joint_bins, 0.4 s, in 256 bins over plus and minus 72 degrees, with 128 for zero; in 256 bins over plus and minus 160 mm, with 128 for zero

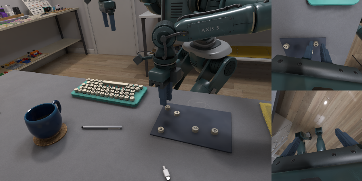R joints 108 46 -88 116 -72 98 -109, 382 -166 186, 0 0 -100, 0 -100 0, 110. L joints 102 78 -109 113 90 -83 -27, 388 374 43, -1 -1 -100, -88 -48 1, 23. Torso joints 251. Base. Camera 647 794 385, -30 -80 -52, -91 41 -10

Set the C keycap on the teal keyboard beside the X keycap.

128 128 128 128 128 128 128 255 127 130 128 128 127 129 124 53 128 128 128 128
